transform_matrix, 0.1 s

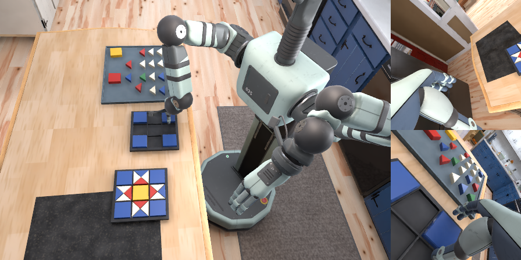R 364 -245 40, 3 0 -100, -50 -87 -1, 67, tips 13 0 105, 20 79 106, 5 80 105, -8 34 55. L 474 283 411, -1 1 -100, -100 0 1, 81, tips 13 10 103, 18 -89 104, 3 -89 105, -11 -90 102. Base. Camera 760 390 1021, -38 -42 -82, -82 57 8
right matrix: 0.867 -0.498 0.030 0.364 -0.498 -0.867 0.000 -0.245 0.026 -0.015 -1.000 0.040; gripper: 0.067; thumb: 0.013 0.000 0.105; index: 0.020 0.079 0.106; middle: 0.005 0.080 0.105; ring: -0.008 0.034 0.055
left matrix: -0.001 -1.000 -0.006 0.474 -1.000 0.001 0.005 0.283 -0.005 0.006 -1.000 0.411; gripper: 0.081; thumb: 0.013 0.010 0.103; index: 0.018 -0.089 0.104; middle: 0.003 -0.089 0.105; ring: -0.011 -0.090 0.102
base: 0.000 0.000 0.000

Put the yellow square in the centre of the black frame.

right matrix: 0.867 -0.498 0.029 0.364 -0.498 -0.867 0.000 -0.256 0.025 -0.015 -1.000 0.048; thumb: 0.013 -0.001 0.105; index: 0.020 0.079 0.105; middle: 0.005 0.079 0.105
left matrix: -0.002 -1.000 0.010 0.473 -1.000 0.002 0.006 0.284 -0.006 -0.010 -1.000 0.417
